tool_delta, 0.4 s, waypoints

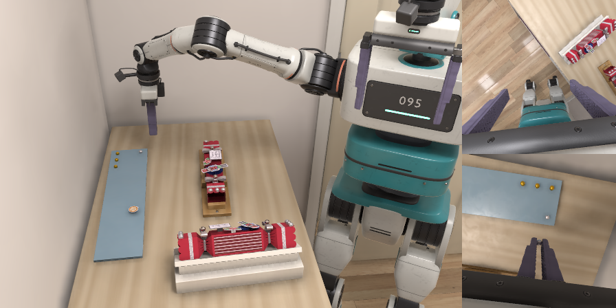R -253 754 1278, -2 100 -1, -12 1 99, 10. L 304 397 748, 0 100 0, -91 0 42, 128. Base. Camera 856, 0 55 83, 100 0 0

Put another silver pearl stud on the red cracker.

R346471483500498502490 L500500500500500500500
